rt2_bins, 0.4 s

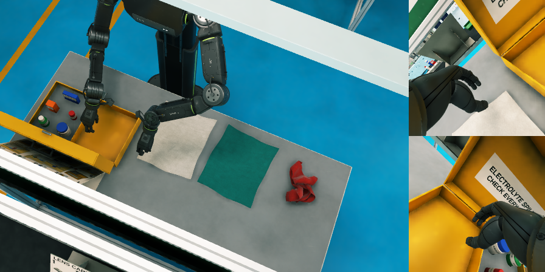R 539 -128 137, 1 0 -100, 100 0 1, 34, tips 12 16 105, 20 63 106, 5 62 105, -9 34 55, -18 33 50. L 539 128 137, 0 -1 -100, -100 1 0, 34, tips 13 -16 105, 20 -63 105, 5 -63 106, -8 -34 55, -18 -33 50. Base. Camera 1056 537 1894, -36 -9 -93, -39 92 6

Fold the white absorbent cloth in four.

0 128 126 128 128 128 128 145 128 128 128 128 128 128 128 128 128 128 128 128 128 128 128 128 126 128 129 128 128 148 128 128 128 128 128 128 128 128 128 128 128 128 128 128 128 128 142 128
